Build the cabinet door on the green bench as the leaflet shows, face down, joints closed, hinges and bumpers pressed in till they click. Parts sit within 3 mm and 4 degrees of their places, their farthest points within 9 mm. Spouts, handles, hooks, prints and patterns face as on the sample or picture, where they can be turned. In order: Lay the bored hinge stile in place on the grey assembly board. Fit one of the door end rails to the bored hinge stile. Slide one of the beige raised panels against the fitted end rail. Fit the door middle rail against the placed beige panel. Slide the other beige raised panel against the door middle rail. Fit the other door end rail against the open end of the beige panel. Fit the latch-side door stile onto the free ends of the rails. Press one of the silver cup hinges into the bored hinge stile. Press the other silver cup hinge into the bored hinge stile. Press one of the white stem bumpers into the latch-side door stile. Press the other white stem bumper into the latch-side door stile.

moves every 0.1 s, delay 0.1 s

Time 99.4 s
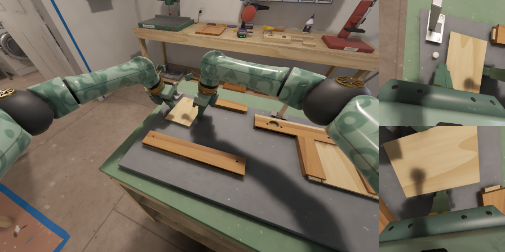C547 R515597360487599506544501590000e575538307 L486596374534590528585483451000e422543303 E500547

R496489501 L509490495e501492501
R501480497 L514480492
R508474490501499502500 L521475485499501498500
R519476483 L531478478
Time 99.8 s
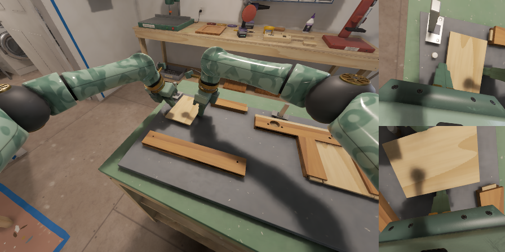C547 R517592359488599506544500590000e579535306 L488591373534590528585483451000e422538303 E500547

R527485478501499502500 L539486472499500498500
R532492476501498502500e543492487 L544493469
R533496475 L545497468499500498500
R533497475500498502500 L545499467
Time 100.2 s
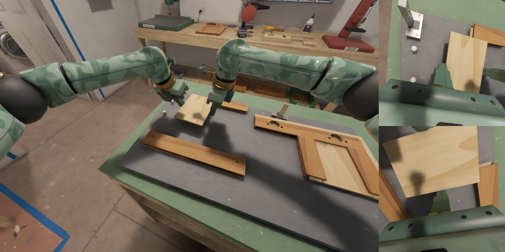C547 R530588350488599506542500591000e596531301 L501587364533590529586483453000e426534304 E500547

R533498474 L545499467499501498500
R533498474500498502500 L545498467499501498500
R533498474 L545498467499500498500
R533497474501498502500 L544498467
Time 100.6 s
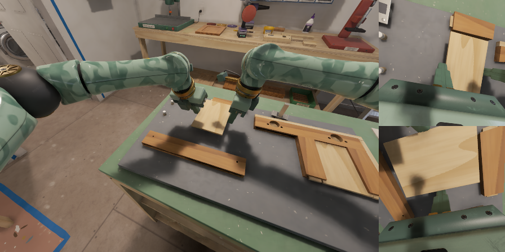C547 R546588340487599505540500592000e613532292 L516587353532590530588484454000e435532306 E500547

R533497475 L544499467499500497500
R533498475500498501500 L544499467e531493501
R533498474500498501500 L544499466498500498500
R533498474500498502500 L544499466
